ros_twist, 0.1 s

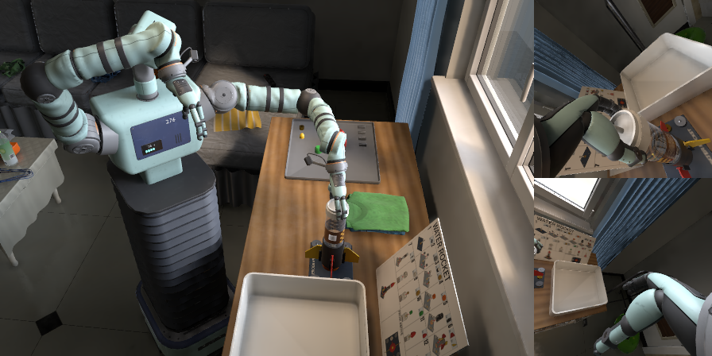R 405 -10 644, 0 0 -100, 100 0 0, 81, tips 13 -10 103, 18 89 104, 3 90 105. L 536 356 279, 1 2 -100, -93 37 0, 64, tips 13 -2 105, 18 -77 105, 4 -78 105. Base. Camera 1295 -353 1242, -66 40 -63, 54 84 -2

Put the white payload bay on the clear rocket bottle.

right_twist: {linear: {x: 0.000, y: 0.000, z: 0.000}, angular: {x: 0.00, y: 0.00, z: 0.00}}
right_gripper: {position: 0.081}
right_thumb: {thumb_x: 0.000, thumb_y: 0.000, thumb_z: 0.000}
right_index: {index_x: 0.000, index_y: 0.000, index_z: 0.000}
right_middle: {middle_x: 0.000, middle_y: 0.000, middle_z: 0.000}
left_twist: {linear: {x: 0.000, y: 0.005, z: -0.021}, angular: {x: 0.00, y: 0.00, z: 0.00}}
left_gripper: {position: 0.049}
left_thumb: {thumb_x: 0.000, thumb_y: 0.000, thumb_z: 0.000}
left_index: {index_x: 0.000, index_y: 0.000, index_z: 0.000}
left_middle: {middle_x: 0.000, middle_y: 0.000, middle_z: 0.000}
cmd_vel: {linear: {x: 0.000, y: 0.000}, angular: {z: 0.00}}
